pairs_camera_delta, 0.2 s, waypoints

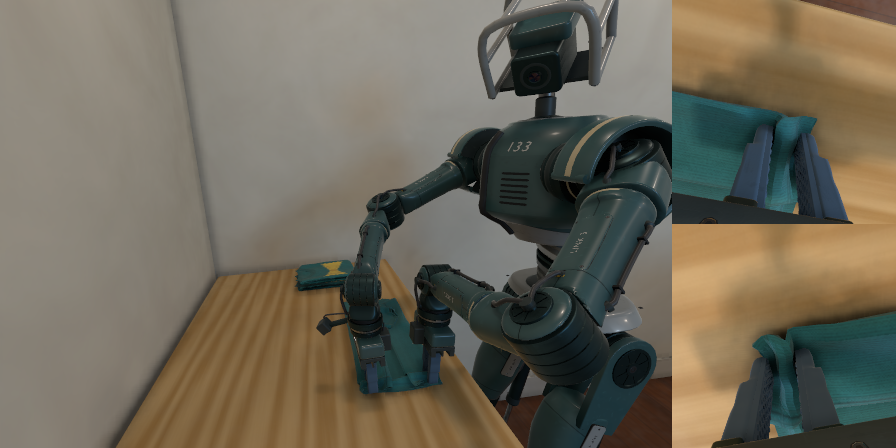R 73 327 731, 11 96 24, -10 -23 97, 19. L 199 314 744, 0 98 22, 10 22 -97, 19. Base. Camera 510, -7 -97 -23

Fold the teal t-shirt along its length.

R: position x=+0 y=+3 z=+6 rotation rx=+0.3 ry=+0.0 rz=-0.1 grip=-7 | L: position x=+0 y=+2 z=+4 rotation rx=+0.0 ry=-0.1 rz=+0.2 grip=-6
